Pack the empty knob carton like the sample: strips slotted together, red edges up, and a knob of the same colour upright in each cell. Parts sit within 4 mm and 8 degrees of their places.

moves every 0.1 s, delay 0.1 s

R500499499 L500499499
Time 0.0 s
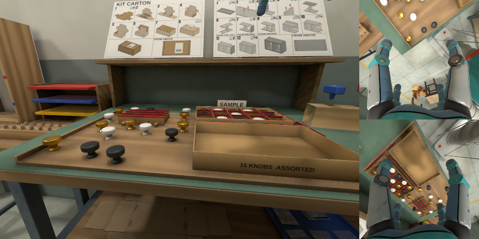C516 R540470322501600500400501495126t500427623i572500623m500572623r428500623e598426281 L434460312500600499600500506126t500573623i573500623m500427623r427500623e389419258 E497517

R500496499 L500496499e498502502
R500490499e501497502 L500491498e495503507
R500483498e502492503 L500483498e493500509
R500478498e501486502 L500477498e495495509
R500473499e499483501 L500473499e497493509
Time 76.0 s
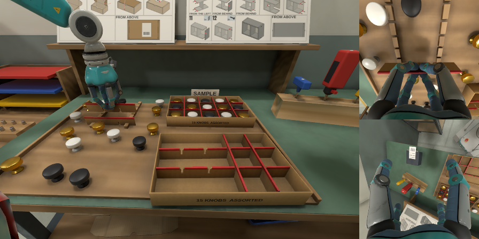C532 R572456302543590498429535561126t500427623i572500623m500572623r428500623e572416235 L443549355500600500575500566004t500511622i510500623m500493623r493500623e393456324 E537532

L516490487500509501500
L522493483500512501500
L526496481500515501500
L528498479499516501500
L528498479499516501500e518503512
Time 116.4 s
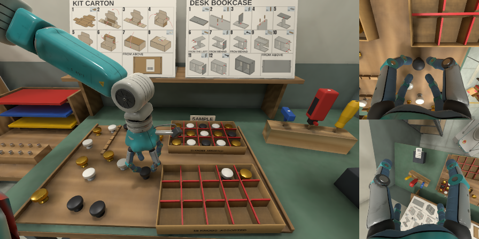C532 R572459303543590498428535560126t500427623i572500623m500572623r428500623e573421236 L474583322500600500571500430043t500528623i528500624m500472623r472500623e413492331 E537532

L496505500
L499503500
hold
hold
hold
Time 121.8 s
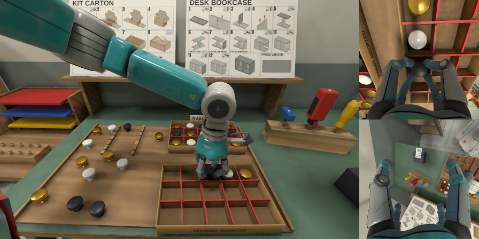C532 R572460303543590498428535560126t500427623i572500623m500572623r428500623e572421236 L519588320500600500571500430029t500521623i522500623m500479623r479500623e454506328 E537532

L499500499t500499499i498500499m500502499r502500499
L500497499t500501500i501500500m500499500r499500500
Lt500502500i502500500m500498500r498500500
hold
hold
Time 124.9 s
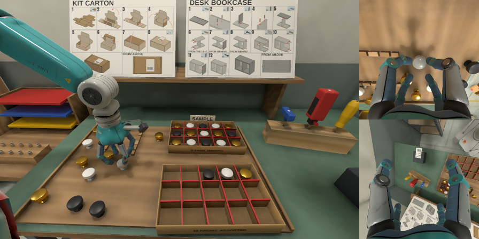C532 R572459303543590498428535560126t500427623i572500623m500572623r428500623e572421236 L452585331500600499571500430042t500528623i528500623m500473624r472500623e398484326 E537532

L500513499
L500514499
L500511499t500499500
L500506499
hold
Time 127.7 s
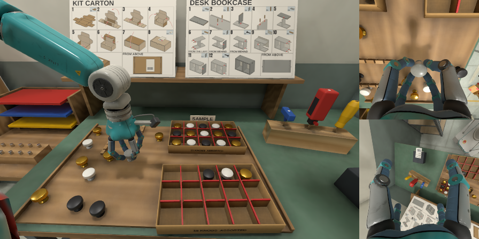C532 R572459303543590498428535560126t500427623i572500623m500572623r428500623e573421236 L463580328500600499571500430029t500521623i522500623m500479624r479500623e403486328 E537532

L551497489
L552497488
L551497488
L548497489
L541498490
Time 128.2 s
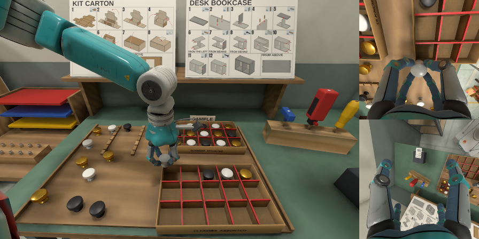C532 R572460303543590498428535560126t500427623i572500623m500572623r428500623e573421236 L490579323500600500571500430029t500521623i522500623m500479624r479500623e426496333 E537532

L532500492
L520502495
L510503497
L504503498
L501502499
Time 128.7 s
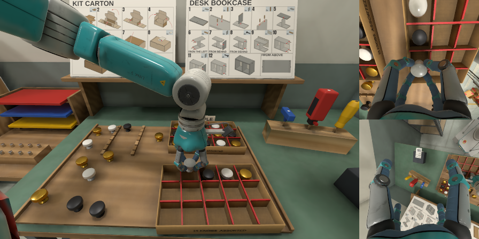C532 R572460303543590498428535560126t500427623i572500623m500572623r428500623e572421236 L505580319500600500571500430029t500521623i522500623m500479624r479500623e440500333 E537532

hold
hold
hold
L499507499
L499515499
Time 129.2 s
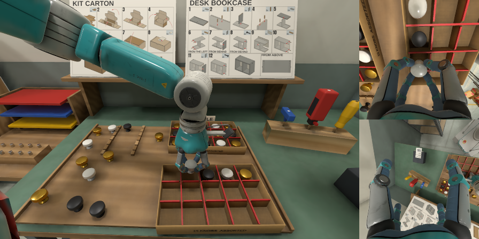C532 R572460303543590498428535560126t500427623i572500623m500572623r428500623e573421236 L506581319500600500571500430029t500521623i522500623m500479624r479500623e440501332 E537532

L499516499
L500514499i490501495m501510496r508501497
L500509499
L499504499t500495498i493501497m501507497r506501498
L499500500t500498499i498500499m500503499r502500499
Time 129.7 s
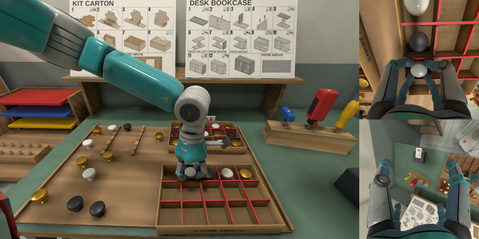C532 R572460303543590498428535560126t500427623i572500623m500572623r428500623e572421236 L506589319500600500571500430029t500521623i521500623m500479624r479500623e441505330 E537532

L499497499t500501500i501500501m500499500r499500500
Lt500502500i502500501m500498500r498500500
L500498500t500502500i502500500m500498500r498500500
hold
Lt500501500m500499500
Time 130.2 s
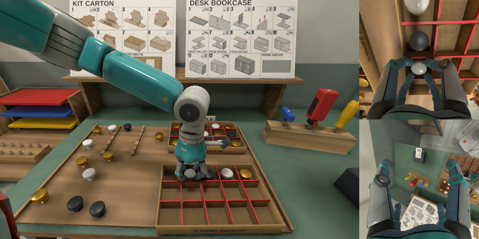C532 R572460303543590498428535560126t500427623i572500623m500572623r428500623e573421236 L506589319500600500571500430034t500523624i524500624m500476624r477500623e441505330 E537532

L500497499
L500491499m500499500
L499484500t500501500m500498500
L496484505m500499500
L492487511i501500500r499500500
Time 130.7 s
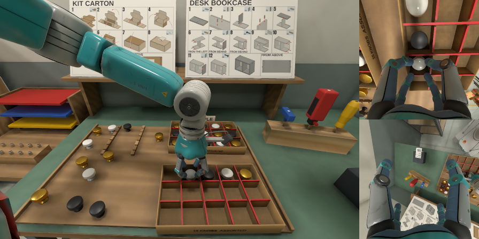C532 R572460303543590498428535560126t500427623i572500623m500572623r428500623e572421236 L506585320500600500571500430036t500525624i524500623m500475624r476500623e441503331 E537532

L487492520
L481496530t500501500i502500500m500499500r498500500
L476498537r498500500
L473499542t500502500i502500500m500498500r497500500
L472499545r498500500
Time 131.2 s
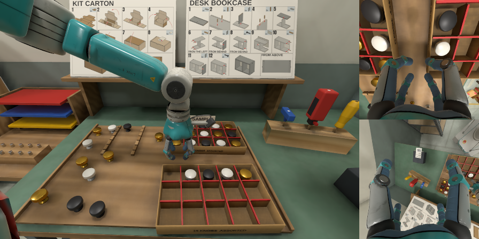C532 R572460303543590498428535560126t500427623i572500623m500572623r428500623e573421236 L496582335500600500571500430038t500526624i526500623m500474624r474500623e433498333 E537532

L472499546t500502500i502500500m500498500r498500500
L472499545
L474499542
L477500535
L482502527
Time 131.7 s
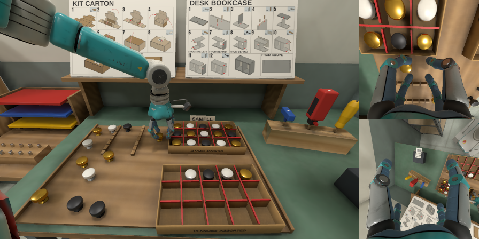C532 R572460303543590498428535560126t500427623i572500623m500572623r428500623e573421236 L483583357500600499571500430042t500528624i528500623m500472624r472500623e424494334 E537532

L489504517
L494505509
L498504503
L500502500
hold
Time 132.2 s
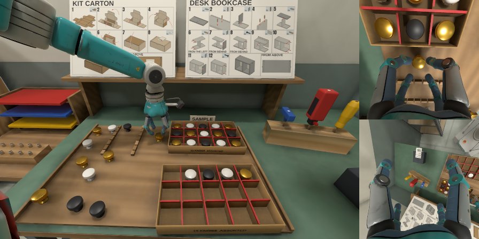C532 R572460303543590498428535560126t500427623i572500623m500572623r428500623e573421236 L477585366500600499571500430043t500528624i528500623m500472624r472500623e424495333 E537532

hold
hold
L499506499t500498500i498500500m500502500r502500500
L499513500
L499514500
L499511499
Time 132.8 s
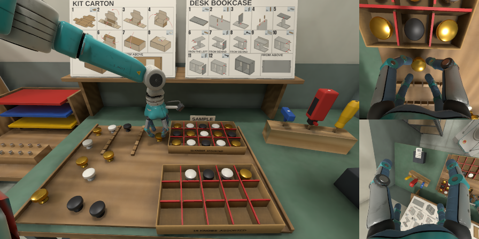C532 R572460303543590498428535560126t500427623i572500623m500572623r428500623e573421236 L477589366500600500571500430040t500527624i527500623m500473624r473500623e425497333 E537532

L500506499
hold
hold
Lt500495500i495500500m500506500r505500500
Lt500494500m500507500
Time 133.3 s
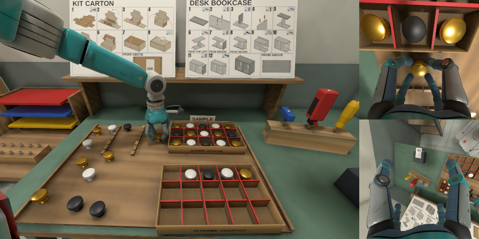C532 R572460303543590498428535560126t500427623i572500623m500572623r428500623e573421236 L477592366500600500571500430039t500526624i526500623m500474624r474500623e427500332 E537532

Lt500494500i495500500r506500500
Lt500496500i494500500m500505499r506500500
Lt500497499i497500499m500505498r503500499
Lt500493497i492500497m500511496r508500497
Lt500492496i490500495m500512495r509500495
hold
Li491500496
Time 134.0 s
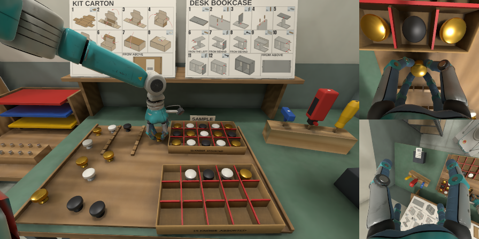C532 R572460303543590498428535560126t500427623i572500623m500572623r428500623e573421236 L477592366500600500571500430029t500521624i522500623m500479624r479500623e427500332 E537532

hold
Lr508500497
L500497499
L500490499
L499482500
L499477499
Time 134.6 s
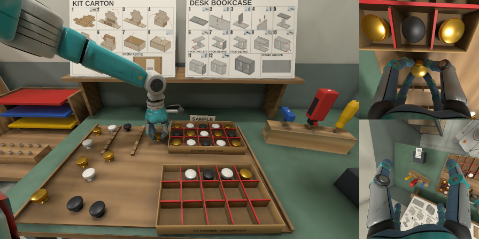C532 R572460303543590498428535560126t500427623i572500623m500572623r428500623e573421236 L477591366500600500571500430029t500521623i522500623m500479624r479500623e426499332 E537532

L500477497
L502481493
L504486487
L506491479
L508494473
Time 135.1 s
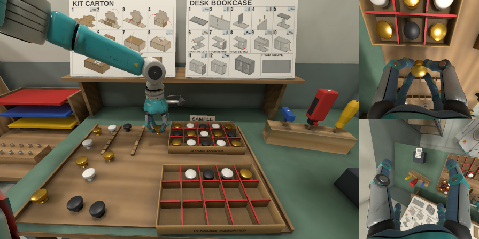C532 R572460303543590498428535560126t500427623i572500623m500572623r428500623e573421236 L478581363500600500571500430029t500521623i522500623m500479624r479500623e422493333 E537532

L510496464
L512497457
L513497453e503500501
L515497452
L515497453
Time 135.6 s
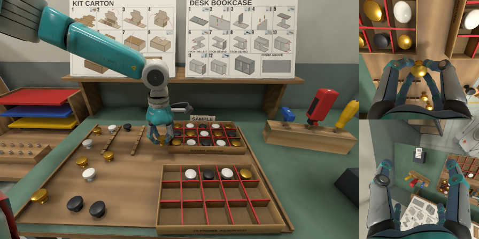C532 R572460303543590498428535560126t500427623i572500623m500572623r428500623e573421236 L484580343500600500571500430029t500521623i522500623m500479624r479500623e421492334 E537532

L513497455
L510498461
L508500470
L506502481
L502504491
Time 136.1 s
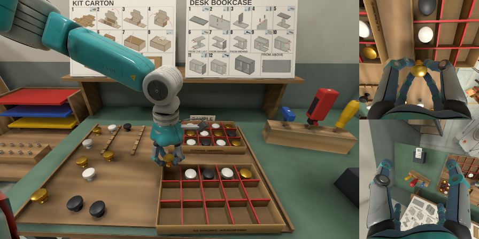C532 R572459303543590498428535560126t500427623i572500623m500572623r428500623e572421236 L491579321500600500571500430029t500521623i522500623m500479624r479500623e426496333 E537532

L501503496
L500501499
hold
hold
hold
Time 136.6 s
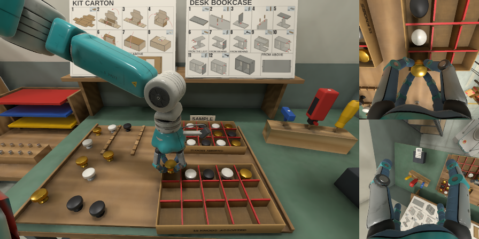C532 R572459303543590498428535560126t500427623i572500623m500572623r428500623e572421236 L492581319500600500571500430029t500521623i522500623m500479624r479500623e428498333 E537532

L500507499
L500515499
L500516498
L500514499
L499509499
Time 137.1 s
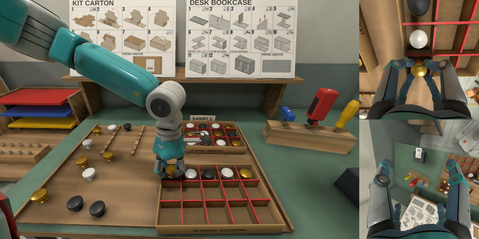C532 R572459303543590498428535560126t500427623i572500623m500572623r428500623e572421236 L492586319500600500571500430029t500521623i522500623m500479624r479500623e429501332 E537532

L499504499t500495498i493500498m500509497r506500498
L500500499t500498499i498500499m500503499r502500499
L499498499t500501500i501500500m500499500r499500500
Lt500502500i502500500m500498500r498500500
L499498500t500502500i502500500m500497500r497500500
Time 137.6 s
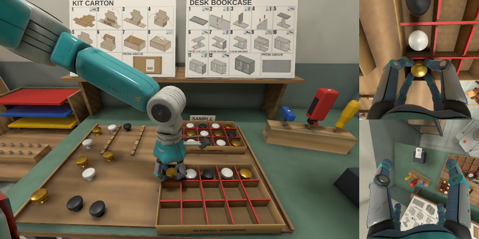C532 R572459303543590498428535560126t500427623i572500623m500572623r428500623e572421236 L492589319500600500571500430031t500522624i523500624m500478624r478500623e429503331 E537532

Lr498500500
hold
L499497500r498500500
L499491499m500497500
L499485499t500501500m500497500
